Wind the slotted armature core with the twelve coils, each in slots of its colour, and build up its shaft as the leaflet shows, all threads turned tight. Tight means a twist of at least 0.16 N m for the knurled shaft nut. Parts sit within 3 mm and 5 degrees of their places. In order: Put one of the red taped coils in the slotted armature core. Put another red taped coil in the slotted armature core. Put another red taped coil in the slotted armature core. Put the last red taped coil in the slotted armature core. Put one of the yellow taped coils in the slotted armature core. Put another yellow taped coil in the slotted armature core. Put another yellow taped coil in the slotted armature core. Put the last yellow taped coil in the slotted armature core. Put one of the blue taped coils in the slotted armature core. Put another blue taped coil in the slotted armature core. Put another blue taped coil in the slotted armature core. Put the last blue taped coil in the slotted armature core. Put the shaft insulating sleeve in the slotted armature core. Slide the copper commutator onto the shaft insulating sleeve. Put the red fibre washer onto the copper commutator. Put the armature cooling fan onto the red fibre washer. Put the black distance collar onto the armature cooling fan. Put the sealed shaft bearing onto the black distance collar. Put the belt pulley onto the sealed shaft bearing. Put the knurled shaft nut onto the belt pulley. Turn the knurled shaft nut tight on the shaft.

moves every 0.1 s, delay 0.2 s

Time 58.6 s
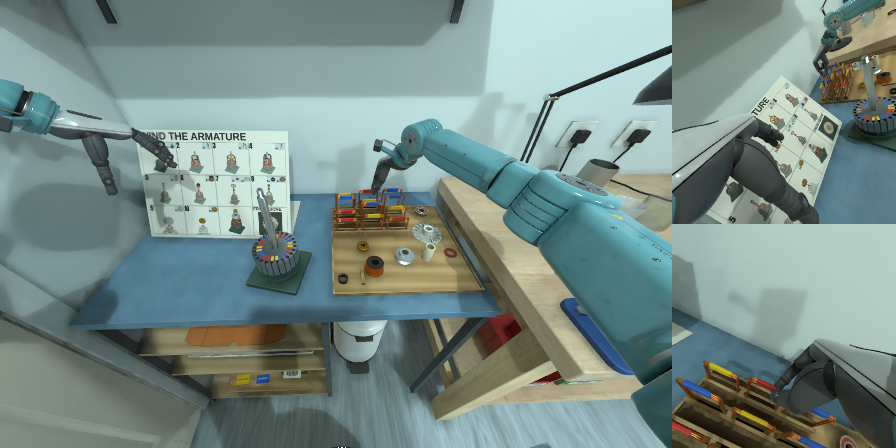C542 R529595398467594488504514599000t515539624i517554625m506544571e578550314 L399560354515599498443506418096t515512623i521394624m504394625e393535272 E488542

R500461500
R500470500m500500497
R500481500
R499491500m500500497
R499496500
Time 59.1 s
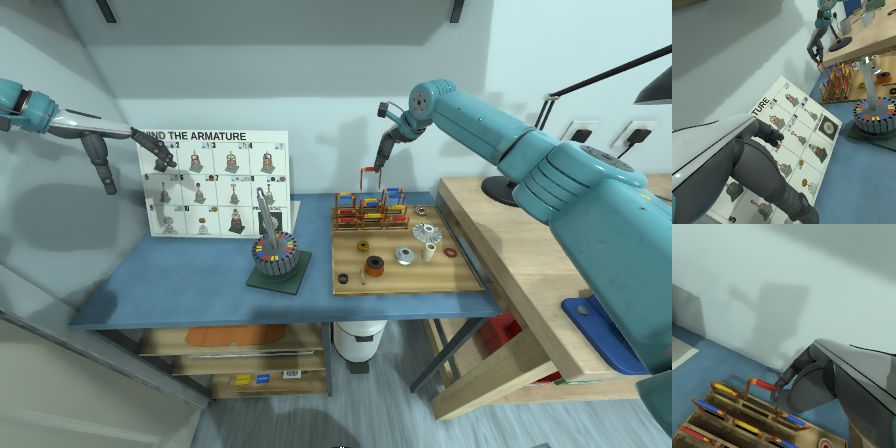C542 R529577398467594488504514599000t515539624i517554625m506544566e577541315 L399559354515599498444507418096t515512623i521394624m504394625e393535272 E488542

Rm500501498
hold
hold
R499498498t501508498i501491497m500500499
R496495495500499501500t501507498
R490493488501498501500
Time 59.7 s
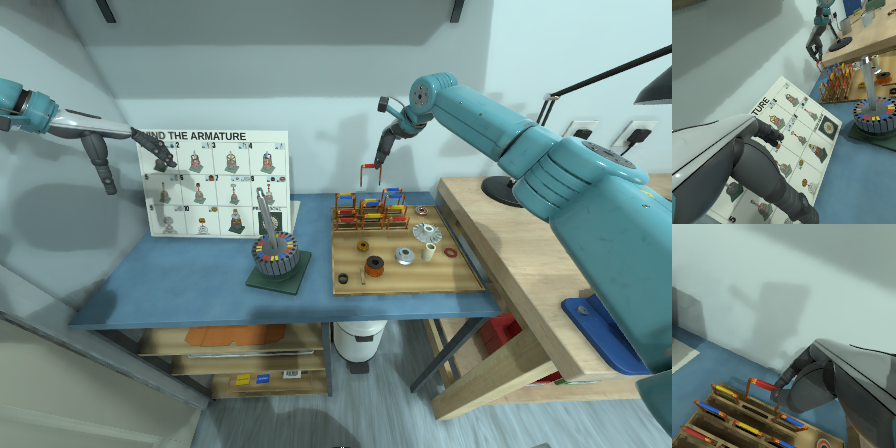C542 R529575398467594488504514599000t515539624i517554625m506545563e577540315 L399560354515599498444507418096t515512623i521394624m504394625e393535272 E488542

R482493479502496501500i501492497
R473496469502494500500
R466499461502493501500e515502495
R462501456502492501500e512502496
R460502454502491502500e508503497
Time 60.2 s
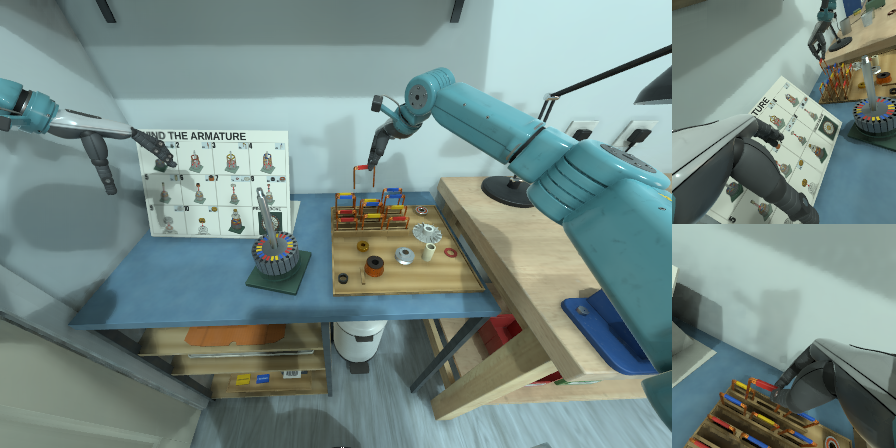C542 R521572389466594489499512599000t515539624i516554625m506545563e582540314 L399560354515599498443507418096t515512623i521394624m504394625e393535272 E488542

R459503453502491502500
R459503453502491502500
R459503453502490501500
R460503454502490501500
R461504456502492502500
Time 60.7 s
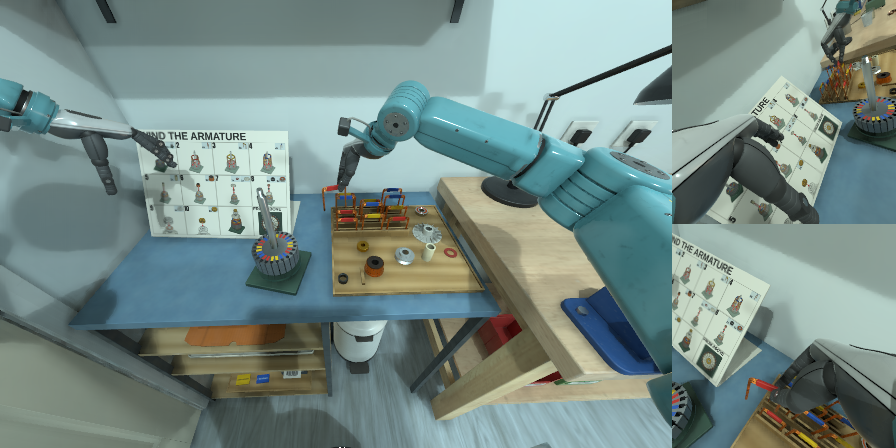C542 R501573365466593488484506598000t515539624i516554625m506545563e585542313 L399560354515599498443507418096t515512623i521394624m504394625e393535272 E488542

R462505458501493502500e482501505
R465506463501494501500e479500505
R469507468501496501500e479502505
R476509476
R482509484
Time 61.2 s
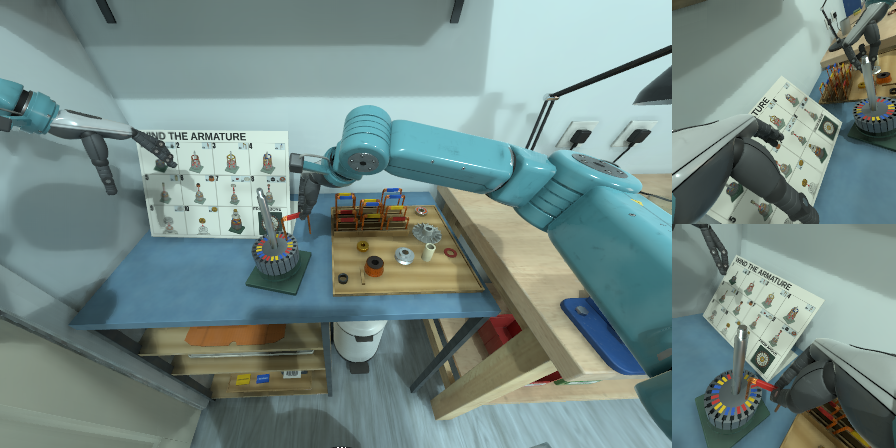C542 R480576342466593487470502595000t515539624i516554625m506545563e577544315 L399560354515599498443506418096t515512623i521394624m504394625e393535272 E488542

R489507491
R495504495
R498502499
R499501500
hold
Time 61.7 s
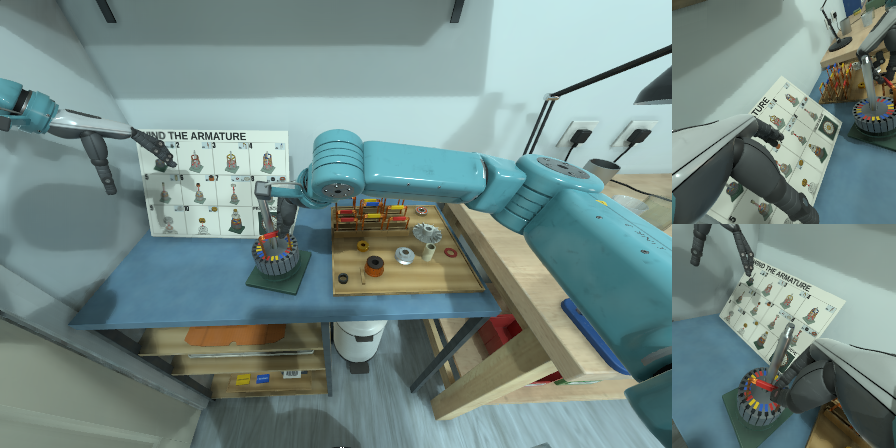C542 R472579334465593487468502595000t515539624i516554625m506545563e570546316 L399560354515599498443507418096t515512623i521394624m504394625e393535272 E488542

hold
R500500499500498501500
R501501499500497501500
R501502500500498501500
R500502501
R500503500
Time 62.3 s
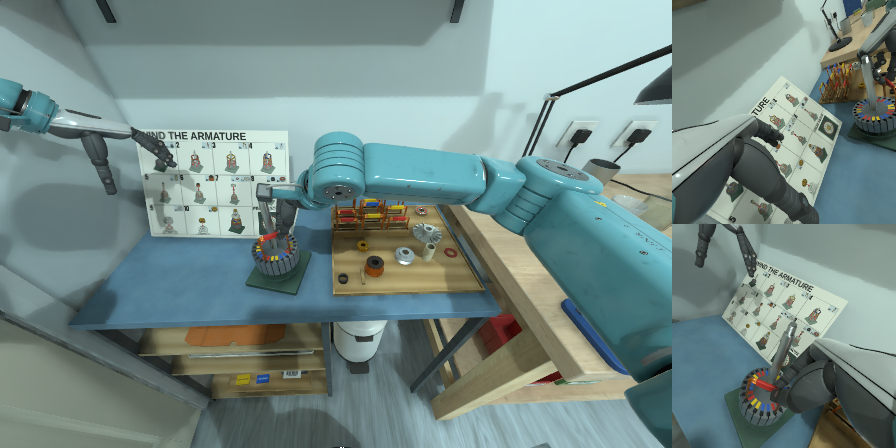C542 R472580333465593486466501594000t515539624i516554625m506545563e570546316 L399560354515599498443507418096t515512623i521394624m504394625e393535272 E488542

R500505500
R500505500
R500504500
R500503500
hold
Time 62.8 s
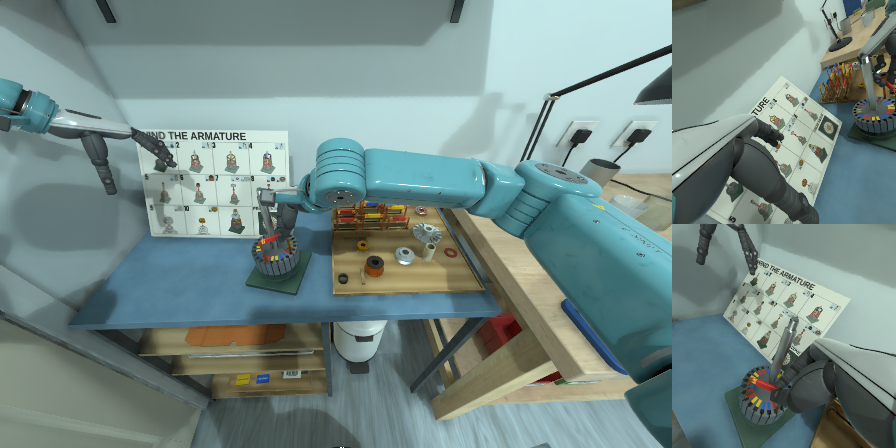C542 R472582334464592486466501594000t515539624i516554625m506545563e571548316 L399560354515599498444507418096t515512623i521394624m504394625e393535272 E488542

hold
hold
R500504500
R500509500
R500516500
R500521500
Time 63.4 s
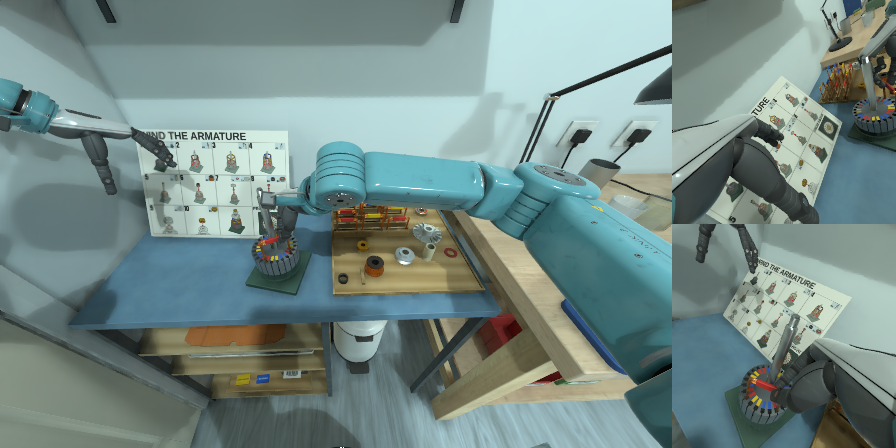C542 R472583334464592486466501594000t515539624i516554625m506545563e571548316 L399560354515599498444507418096t515512623i521394624m504394625e393535272 E488542

R500522500
R500519500e501507498
R500512500
R500507500
hold
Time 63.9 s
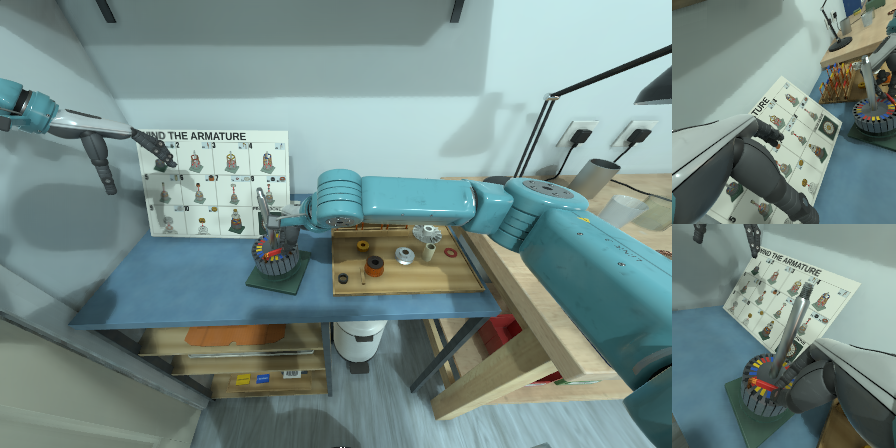C542 R472593334464592486466501594000t515539624i516554625m506545563e571554315 L399560354515599498444506418096t515512623i521394624m504394625e393535272 E488542

R500501500
hold
hold
Rt501503499i501496499
Rt501500500i500499500
Rt500499500i500501500
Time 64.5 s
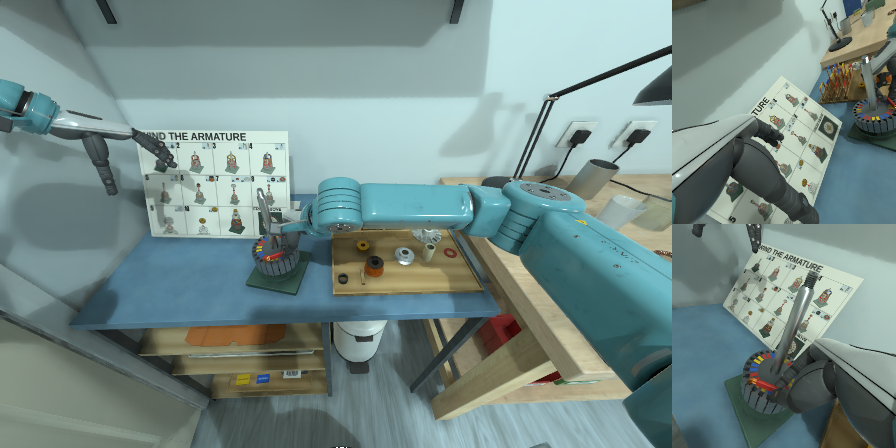C542 R472595334464592486466501594000t515539624i516554625m506545563e571555315 L399560354515599498443507418096t515512623i521394624m504394625e393535272 E488542

Rt500498500i500501500
Rt500498500i500502500
Rt500497500i499503500
Rt500496500i499504500
Rt500497500i499504500m500499504
hold
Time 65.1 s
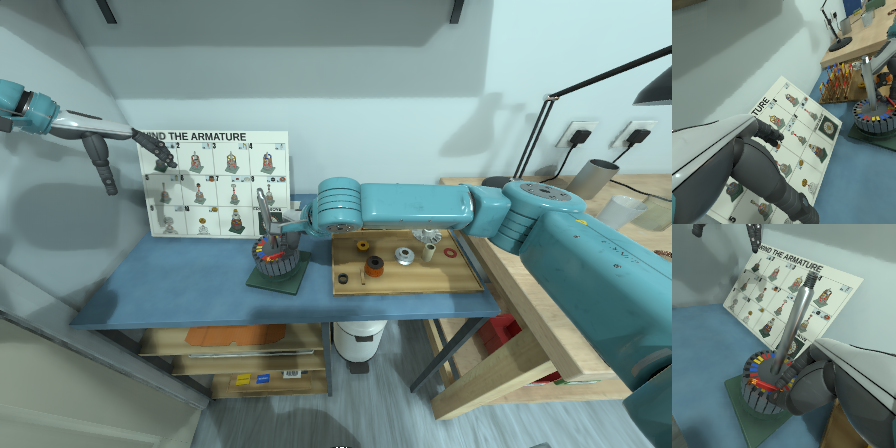C542 R472595334464592486466501594000t515536624i516556626m506545563e571555315 L399560354515599498443507418096t515512623i521394624m504394625e393535272 E488542

Ri500502500m500499508
Rm500500505
Rm500500504
R500499500m500500502
R500498500m500500502
